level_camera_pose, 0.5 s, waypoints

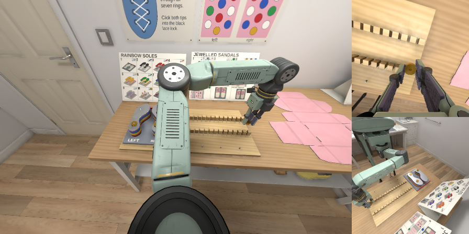R 351 414 389, 0 100 0, 98 0 18, 25. Base. Head 3 45. Camera 497, 0 71 71, 100 0 0
R588603347500600500598500518025 B500500500 E500500

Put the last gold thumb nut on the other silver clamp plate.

R559593352500600500579500561000
